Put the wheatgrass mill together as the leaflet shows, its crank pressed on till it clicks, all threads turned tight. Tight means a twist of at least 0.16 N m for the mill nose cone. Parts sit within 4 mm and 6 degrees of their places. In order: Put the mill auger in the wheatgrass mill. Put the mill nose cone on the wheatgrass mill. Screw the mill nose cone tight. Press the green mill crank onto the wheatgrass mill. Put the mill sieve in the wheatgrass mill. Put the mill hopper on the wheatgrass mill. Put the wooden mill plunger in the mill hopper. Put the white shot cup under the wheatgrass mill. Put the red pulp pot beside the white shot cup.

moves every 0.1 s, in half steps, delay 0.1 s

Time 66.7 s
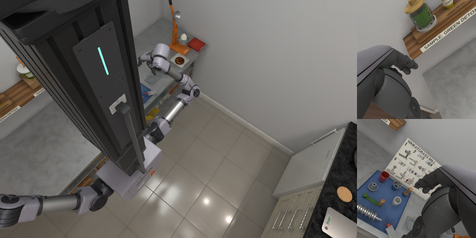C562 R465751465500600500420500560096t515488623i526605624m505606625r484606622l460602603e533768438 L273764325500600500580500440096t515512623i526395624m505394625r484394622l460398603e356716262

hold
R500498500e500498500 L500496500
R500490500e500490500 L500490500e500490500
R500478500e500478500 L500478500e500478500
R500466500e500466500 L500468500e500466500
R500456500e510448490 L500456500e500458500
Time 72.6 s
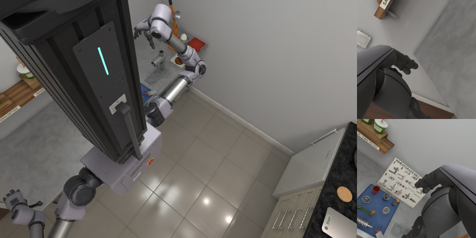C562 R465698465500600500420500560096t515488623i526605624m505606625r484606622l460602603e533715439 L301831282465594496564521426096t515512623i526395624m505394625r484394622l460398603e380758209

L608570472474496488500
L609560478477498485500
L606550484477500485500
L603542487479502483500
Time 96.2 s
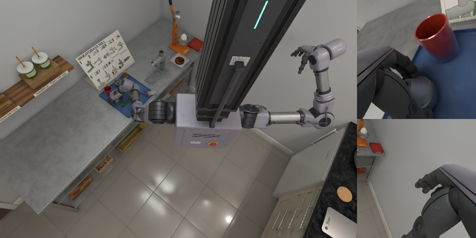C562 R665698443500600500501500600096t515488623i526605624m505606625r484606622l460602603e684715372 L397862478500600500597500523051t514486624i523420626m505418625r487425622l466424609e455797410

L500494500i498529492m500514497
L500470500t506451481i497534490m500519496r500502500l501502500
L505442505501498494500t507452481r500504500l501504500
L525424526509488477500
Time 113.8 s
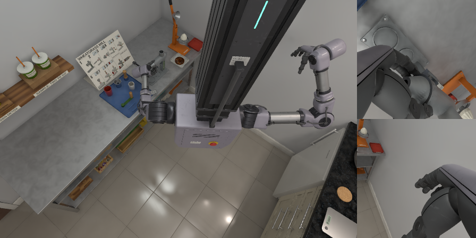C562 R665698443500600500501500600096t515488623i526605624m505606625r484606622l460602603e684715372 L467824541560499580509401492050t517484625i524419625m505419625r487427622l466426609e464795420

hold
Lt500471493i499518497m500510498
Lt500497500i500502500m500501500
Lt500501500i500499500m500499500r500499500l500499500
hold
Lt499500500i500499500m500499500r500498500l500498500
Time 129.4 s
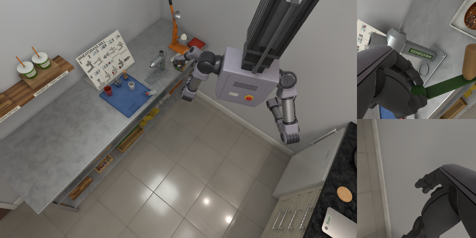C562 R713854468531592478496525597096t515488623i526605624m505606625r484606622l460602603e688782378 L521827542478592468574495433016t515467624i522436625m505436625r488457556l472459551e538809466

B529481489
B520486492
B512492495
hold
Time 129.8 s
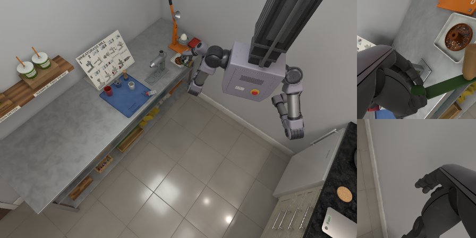C562 R722854472531592477499525597096t515488623i526605624m505606625r484606622l460602603e695782383 L532827552477592469572494431016t515467624i522436625m505436625r488457556l472459551e546809475

hold
hold
hold
hold
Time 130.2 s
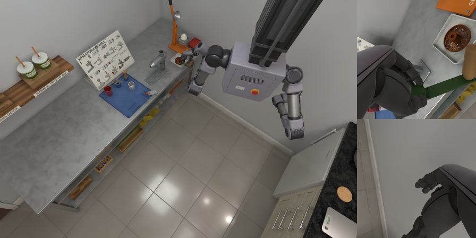C562 R721854472531592477499525597096t515488623i526605624m505606625r484606622l460602603e695782383 L531827552477592469572494431016t515467624i522436625m505436625r488457556l472459551e546809475

L500498500
hold
hold
L483498523490498508500
L465498548479496520500
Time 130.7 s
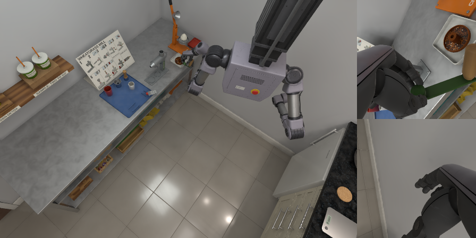C562 R721854472531592477499525597096t515488623i526605624m505606625r484606622l460602603e695782383 L530827553476591466573494432016t515467624i522437625m505436625r488457556l472459551e546809477

L445496578469494532500
L436498589462494537500
L429498595459494540500
L427498595459494540500
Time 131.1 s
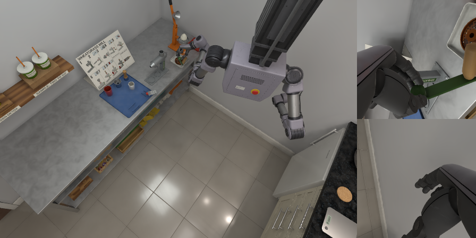C562 R721854472531592477499525597096t515488623i526605624m505606625r484606622l460602603e695782383 L519826567460575447576495436016t516467624i522436625m505436625r488457556l472459551e548807495

L433500584463496539500
L440500571469496532500
L445502556472498527500
L452500525482498519500
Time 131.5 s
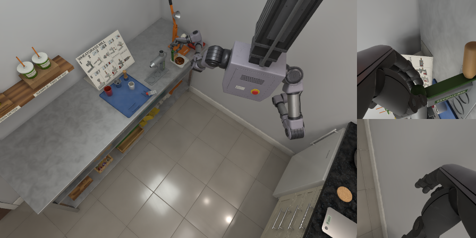C562 R721854472531592477499525597096t515488623i526605624m505606625r484606622l460602603e695782383 L504825583447544428580498440016t516467624i522436625m505436625r488457556l472459551e553793524

L460500494492500510500
L475502482497502505500
hold
hold
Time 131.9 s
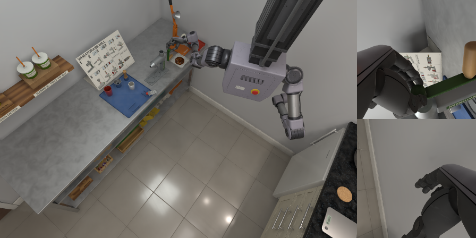C562 R721854472531592477499525597096t515488623i526605624m505606625r484606622l460602603e695782383 L498825582445538426580500440016t516467624i522436625m505436625r488457556l472459551e550792524

L502500502
L500502500500502500500
L500502498502508500500t506458476i498526488
L497502495502512500500
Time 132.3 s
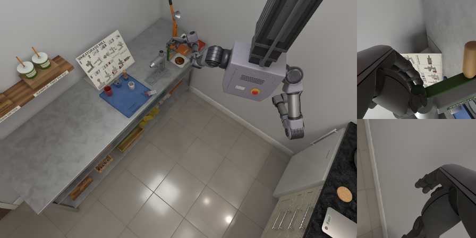C562 R721854473531592477499525597096t515488623i526605624m505606625r484606622l460602603e695782383 L498825582443538427579501438016t516467624i522437625m505436625r488457556l472459551e550793523

L493502486502512500500
L489500485502510500500
L492500490
hold
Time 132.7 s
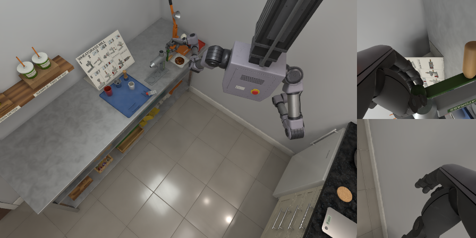C562 R721854472531592477499525597096t515488623i526605624m505606625r484606622l460602603e695782383 L497826580438539432574501433016t516467624i522437625m505436625r488457556l472459551e547797517

hold
L500498498
L496498491
L489500485
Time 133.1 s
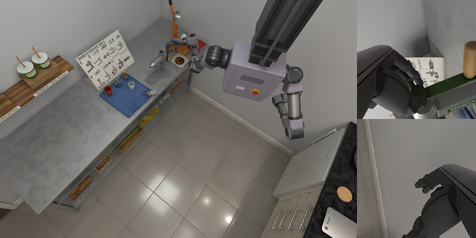C562 R721854472531592477499525597096t515488623i526605624m505606625r484606622l460602603e695782383 L496825579438539432574501433016t516467624i522437625m505436625r488457556l472459551e547797516

L485500483
L485500483
L487500483
L487500483
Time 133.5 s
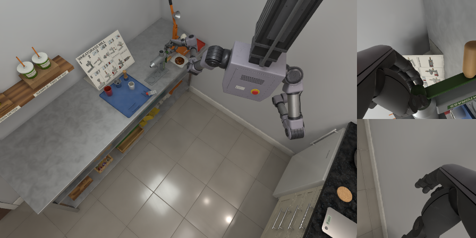C562 R721854472531592477499525597096t515488623i526605624m505606625r484606622l460602603e695782383 L494825576438539432574501433016t516467624i522437625m505436625r488457556l472459551e544799512

L488500481
L486500481
L487500485
L490500488t504459477
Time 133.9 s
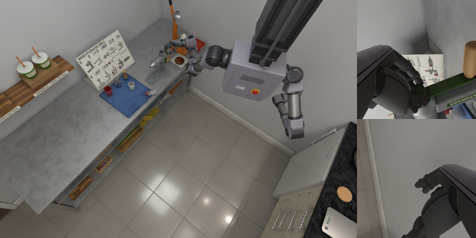C562 R722854473531592477499525597096t515488623i526605624m505606625r484606622l460602603e695782383 L493825575438540433574501433016t517467623i522436625m505437624r488457556l472459551e542799511

Lt505456474i498524490m500523489
L488502487
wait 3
L485500483
L484500480
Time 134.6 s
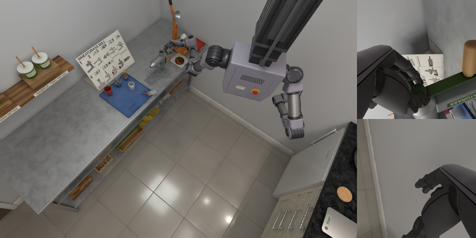C562 R722854473531592477499525597096t515488623i526605624m505606625r484606622l460602603e695782383 L493825575438540433574501433015t517467623i522436625m505436625r488457556l472459551e542799510

L480500477
L481502475
L479502475
L479504473
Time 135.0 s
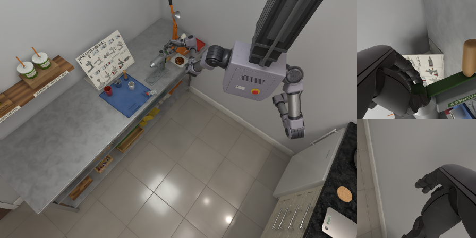C562 R722853473531592477499524597096t515488623i526605624m505606625r484606622l460602603e695782383 L493825575438540433574501432015t517466623i522436625m505436625r488457556l472459551e542799510

L479504475
L477504473
hold
hold
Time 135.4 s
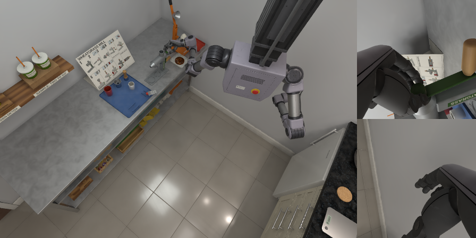C562 R722853473531592477499524597096t515488623i526605624m505606625r484606622l460602603e695782383 L493825574437540433573501432015t517466623i522435625m505436624r488457556l472459551e541800509

hold
L481504475
L484504480
L485504485
L488504489
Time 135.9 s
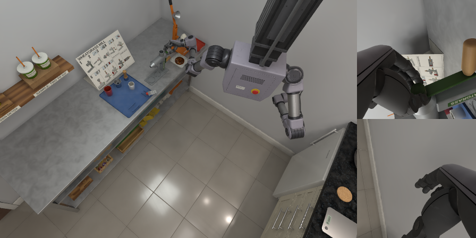C562 R722853473531592477499524597096t515488623i526605624m505606625r484606622l460602603e695782383 L493825575438540433574501432015t517466623i522435625m505436625r488457556l472459551e542799510

L491504492
L495504495
L498502500
L501502504
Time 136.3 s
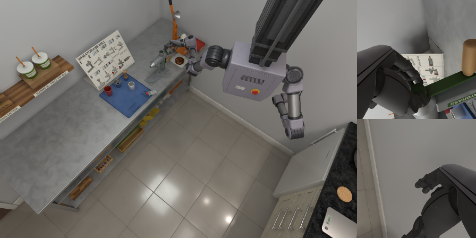C562 R721854473531592477499525597096t515488623i526605624m505606625r484606622l460602603e695782383 L493825575438539432574501433015t517466623i522435625m505436625r488457556l472459551e543799511

L505502507
L506502509
hold
L501500504
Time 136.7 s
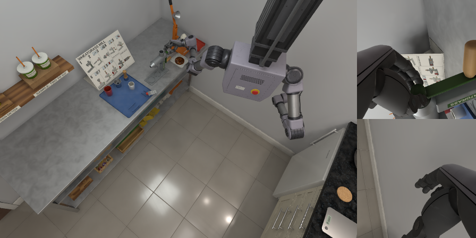C562 R721854472531592477499525597096t515488623i526605624m505606625r484606622l460602603e695782383 L494825576438538432574502433016t515466623i522436625m505436625r488457556l472459551e544798512

L500500502
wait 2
L500500500500500500500
hold
Lt507457474m500524487
hold
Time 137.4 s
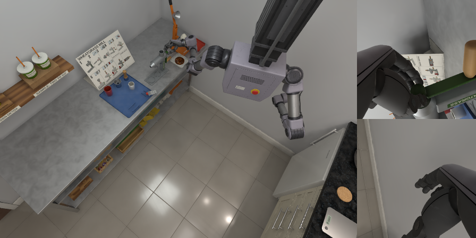C562 R721854472531592477499525597096t515488623i526605624m505606625r484606622l460602603e695782383 L494825576438538432574502433016t516466623i522436625m505436625r488457556l472459551e544799513

Lt506464481i498520492m500520490
L500500502t502485495i499508498m500508497
L501500504t499500500i500499500m500500501
Lt499500500m500499500
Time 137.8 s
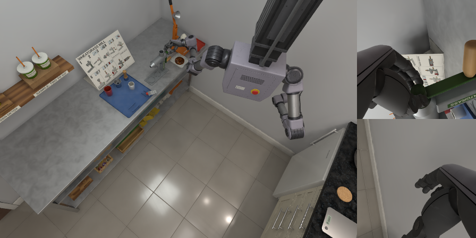C562 R721854472531592477499525597096t515488623i526605624m505606625r484606622l460602603e695782383 L494825576438538432574501433017t516468624i522435626m505435625r488457556l472459551e544799513

Lt500499499i500499500m500499500
Lt500499499i500499500m500499500
Lt500500499i500497500m500498500
Lt500506500i501494500m500494500r500501502l500501502
L500500500t500511500i501492499m500491499r500501505l500501504
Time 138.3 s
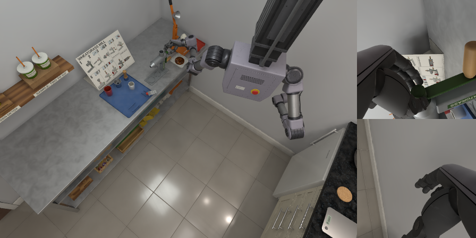C562 R721854472531592477499525597096t515488623i526605624m505606625r484606622l460602603e695782383 L494825576438538432574501433024t515471623i522432626m505432626r488457556l472459551e544798513

Lt500511501i501493500m500492500r500501505l500501504
Lt500506501i500497500m500496500r500501506l500501505
Lm500500501r500501505l500501504
Lm500501500r500501504l500501504
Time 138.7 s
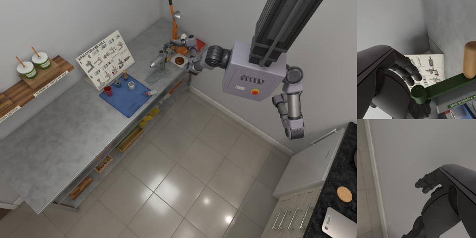C562 R721854472531592477499525597096t515488623i526605624m505606625r484606622l460602603e695782383 L494825576438539432574501433042t515482624i523425625m505424625r489459563l473461556e544798513

Ll500501502
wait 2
L503500503
L519494518
L538488533498500498500
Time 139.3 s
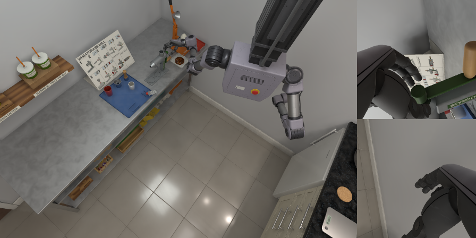C562 R721854472531592477499525597096t515488623i526605624m505606625r484606622l460602603e695782383 L494825576438538432574502433042t515482625i523425625m505425625r489460566l473462559e545798514

L551490531488506487500
L550496515474514476500
L535508491462520465500
L515514479456524458500
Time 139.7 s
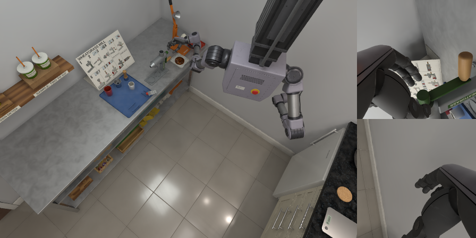C562 R721854472531592477499525597096t515488623i526605624m505606625r484606622l460602603e695782383 L504824581438537431569485429042t515482625i523425625m505425625r489460566l473462559e550797517

L504518472454530456500
L504518470454534457500
L509518465456538458500
L512516464460540459500
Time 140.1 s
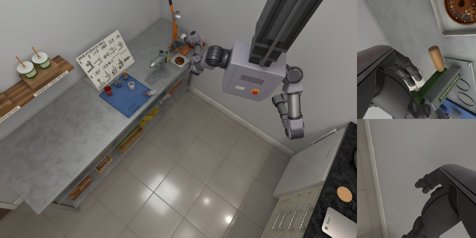C562 R721854472531592477499525597096t515488623i526605624m505606625r484606622l460602603e695782383 L505827575433534434542444429042t515482625i523425625m505425625r489460566l473462559e546800511

L512514462464542460500
L515514460465544462500
L517514459467548462500
L519514457469550463500
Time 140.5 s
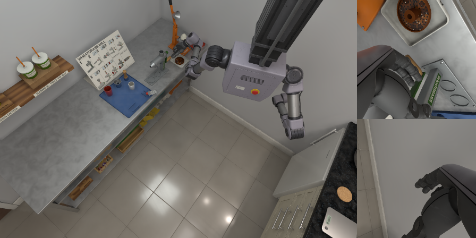C562 R721854472531592477499525597096t515488623i526605624m505606625r484606622l460602603e695782383 L507830569426538445507422438042t515482625i523425625m505425625r489460566l473462559e541802504

L519514457471552463500
L519514457473552464500
L520512455475556464500
L520512453477556464500
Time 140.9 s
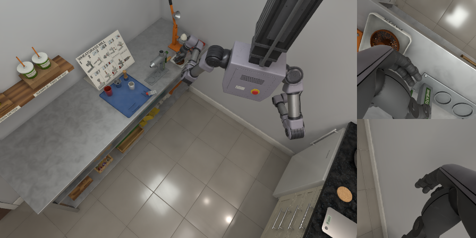C562 R721854472531592477499525597096t515488623i526605624m505606625r484606622l460602603e695782383 L512834560420550468461415464042t515482625i523425625m505425625r489460566l473462559e529802491

L520512453477556464500
L520512453479556463500
L520512455481556463500
L520512455483556464500
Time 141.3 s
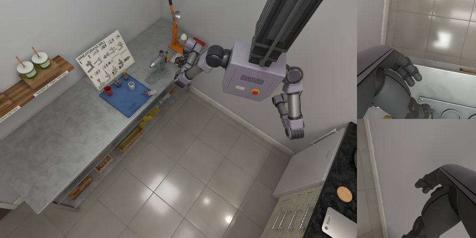C562 R721854472531592477499525597096t515488623i526605624m505606625r484606622l460602603e695782383 L517837551426566492433425498042t515482625i523425625m505425625r489460566l473462559e515795481

L522512454484556462500
L523510452484554462500
L523510452484554460500
L524512452487556456500
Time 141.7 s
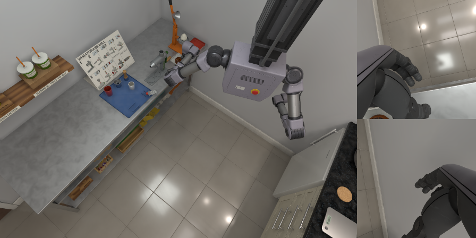C562 R721854472531592477499525597096t515488623i526605624m505606625r484606622l460602603e695782383 L522839543442581508424443531042t515482625i523425625m505425625r489460566l473462559e501784476

L524512454489554455500
L526512452489552455500
L529514451490552453500
L529516451490550453500
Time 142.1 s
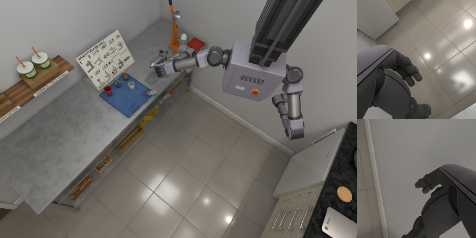C562 R721854472531592477499525597096t515488623i526605624m505606625r484606622l460602603e695782383 L529842532479596517432473568042t515482625i523425625m505425625r489460566l473462559e485760479

L528516453490548453500
L528514457489544457500
L524512464491538463500
L518510471494528470500
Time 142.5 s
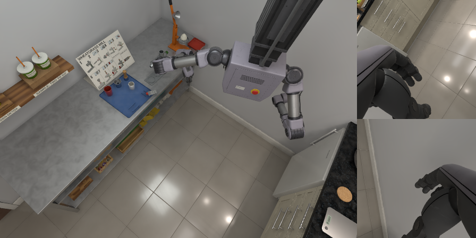C562 R721854472531592477499525597096t515488623i526605624m505606625r484606622l460602603e695782383 L536845523512599513450495587042t515482625i523425625m505425625r489460566l473462559e485760478

L509506486497516483500
L503502495
hold
hold
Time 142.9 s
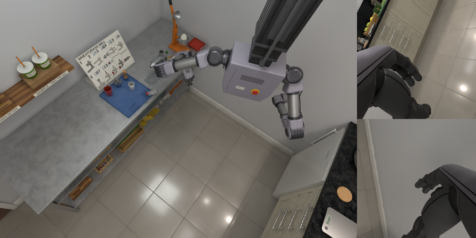C562 R721854472531592477499525597096t515488623i526605624m505606625r484606622l460602603e695782383 L539846519527596507463503593042t515482625i523425625m505425625r489460566l473462559e487764476

hold
hold
B498502500
B493507500
B485515500
